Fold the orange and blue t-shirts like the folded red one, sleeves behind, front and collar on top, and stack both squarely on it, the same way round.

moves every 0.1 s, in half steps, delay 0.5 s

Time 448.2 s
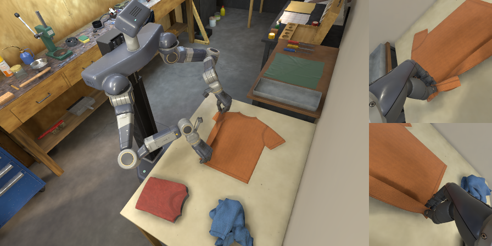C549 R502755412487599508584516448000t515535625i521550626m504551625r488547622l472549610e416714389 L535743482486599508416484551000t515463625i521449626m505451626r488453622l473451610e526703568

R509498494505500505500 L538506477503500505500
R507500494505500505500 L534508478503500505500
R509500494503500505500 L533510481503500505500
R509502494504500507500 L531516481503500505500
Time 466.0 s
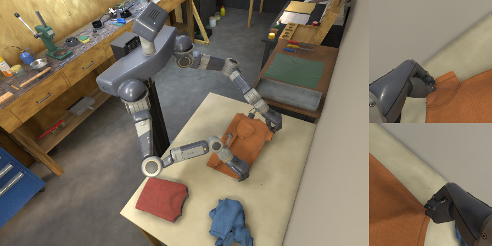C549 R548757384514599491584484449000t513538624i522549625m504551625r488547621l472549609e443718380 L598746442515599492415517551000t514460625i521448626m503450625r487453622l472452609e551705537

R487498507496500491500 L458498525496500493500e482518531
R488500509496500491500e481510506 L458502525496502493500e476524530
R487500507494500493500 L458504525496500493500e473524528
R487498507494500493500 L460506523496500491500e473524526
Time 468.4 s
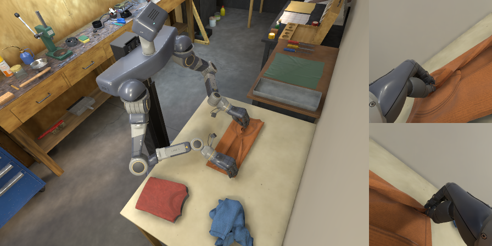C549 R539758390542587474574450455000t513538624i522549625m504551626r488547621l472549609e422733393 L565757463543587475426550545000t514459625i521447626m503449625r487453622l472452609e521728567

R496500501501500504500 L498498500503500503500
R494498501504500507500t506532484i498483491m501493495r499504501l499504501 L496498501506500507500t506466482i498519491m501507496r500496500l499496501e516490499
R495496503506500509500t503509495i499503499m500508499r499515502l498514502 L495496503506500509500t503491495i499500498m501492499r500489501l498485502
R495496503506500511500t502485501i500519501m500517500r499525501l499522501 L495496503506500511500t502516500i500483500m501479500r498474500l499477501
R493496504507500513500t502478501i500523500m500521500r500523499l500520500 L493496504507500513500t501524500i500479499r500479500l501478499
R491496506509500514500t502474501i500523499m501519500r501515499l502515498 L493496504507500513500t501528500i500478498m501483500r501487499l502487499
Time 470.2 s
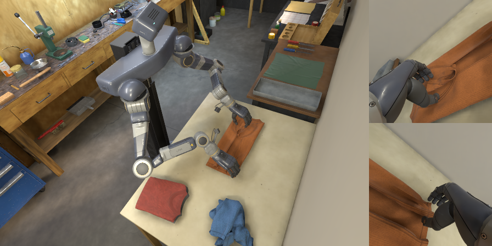C549 R534757393515599491584483449043t515518624i521575625m504575625r487576622l472578609e431724383 L560755465514599491416517551042t515482624i521424625m504425625r488424622l473423610e532721562

Le506492501
hold
hold
R493498506500502502500 L491498506
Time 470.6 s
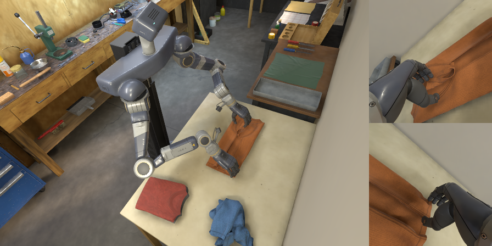C549 R533757393508600496585491449042t515518624i521575625m504575625r487576622l472578609e433721381 L559755466508600496415509552042t515482624i521424625m504425625r488424622l473423610e534720560

R486496509501502504500 L484498510503500503500
R482494512503500505500 L480496512503500505500
R480494512503500505500 L476494513503500505500
R478494513503500505500 L475496516503500505500
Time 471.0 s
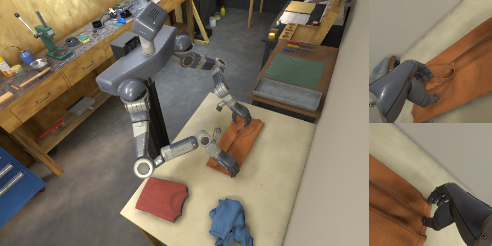C549 R533757393508600496585491449042t515518624i521575625m504575625r487576622l472578609e433721381 L559755466507600496415508552042t515482624i521424625m504425625r488424622l473423610e535719560

R478494513503500505500e499494494 L477496515503500505500
R480494511503500505500 L480496512503500503500
R485494507503500503500 L484496510503500503500
R491496506 L489498506
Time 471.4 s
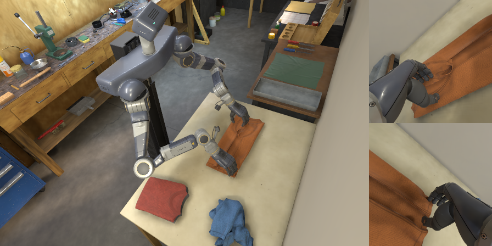C549 R530756395504600497585495448042t515518624i521575625m504575625r487576622l472578609e433721381 L556754468505600497415505552042t515482624i521424625m504425625r488424622l473423610e534719561

R497498503500500502500
hold
hold
R497494503500496500500t500504500i500497500m500497500r500497500l500497500 L498492498500504500500t500496500i500504500m500503500r500504500l500502500
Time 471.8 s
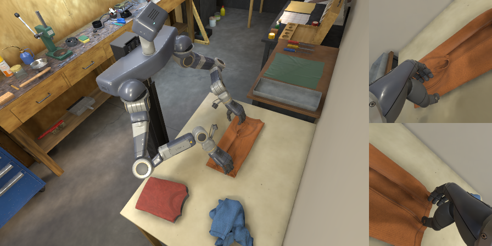C549 R526755398501600499585499448042t515518624i521575625m504575625r487576622l472578609e432721380 L551754471501600500415501552042t515482624i521424625m504425625r488424622l473423610e534719562

R495488503500492500500t500509499i500496500m500498500r500495500l500494500 L499484496500508500500t500491499m500502500l500503500
R494484501500492498500t500503500i500497500m500498500r500497500l500497500 L501480494500508500500t500497500i500503500m500503500r500503500l500501500
R494484501500490498500t501509498i500495499m500497499r500495500l500495500 L498480492500510500500t500491498i500504499m500503499l500501500
R495482503500488500500t500498500i501500500m500499500r500501500l500501500 L498478490500512500500t500502500i500501500m500501500e518482496
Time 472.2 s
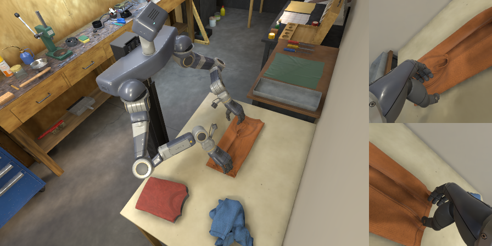C549 R525755398499600500585500448042t515518624i521575625m504575625r487576622l472578609e432721380 L550754471500600500415500552042t515482624i521424625m504425625r488424622l473423610e533719562

R493482504500488500500i500501500r500501500 L499478488500512500500e519480494
R493482504500488500500 L501478485500512500500i500498501
R493482504500488500500 L501478484500512500500
R493484504500486500500 L499482484500514500500
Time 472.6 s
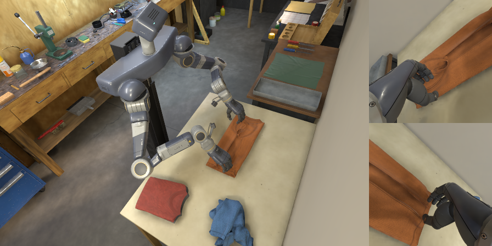C549 R524752399500600500588500453034t515524624i521572625m504573625r487572622l472573609e431720380 L551751470500600500417500556033t515476624i521428625m504427625r488428621l473425610e535718562

R491488504500484500500 L498484482498514500500
R491492504500482500500 L499488478498516500500
R491496504500480500500e484488493 L498494474500520500500
R489498506500478500500e480486492 L498498470500522500500
